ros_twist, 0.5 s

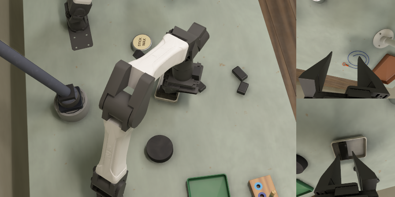R 292 -18 39, 0 -1 -100, 44 90 0, 37. L 398 294 122, -2 -1 -100, -4 100 -1, 75. Camera 177 -701 1324, 3 45 -89, 97 -21 -7

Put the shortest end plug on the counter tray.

right_twist: {linear: {x: 0.111, y: -0.010, z: 0.094}, angular: {x: 0.02, y: -0.04, z: 1.20}}
right_gripper: {position: 0.037}
left_twist: {linear: {x: 0.000, y: 0.000, z: 0.000}, angular: {x: 0.00, y: 0.00, z: 0.00}}
left_gripper: {position: 0.075}
